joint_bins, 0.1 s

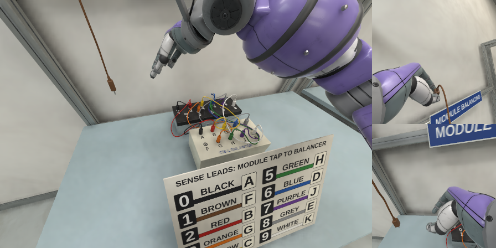R joints 110 29 -66 111 -113 70 -89, 492 83 366, -5 64 -77, 100 9 0, 15, tips 15 25 125, 15 68 126, 6 43 74, -10 40 66. L joints 157 39 -65 54 99 -68 28, 520 195 801, 49 -64 -58, -76 0 -65, 1, tips 15 -36 125, 16 -59 125, 6 -45 63, -10 -43 55. Torso joints 468. Base. Head 0 46. Camera 149 0 508, 70 0 -72, 0 -100 0

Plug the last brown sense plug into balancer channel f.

128 128 128 128 128 128 128 41 128 128 128 128 128 128 128 128 128 128 128 128 128 128 128 128 128 128 128 0 128 128 128 128 128 128 128 128 128 128 128 128 128 128 128 128 128 128
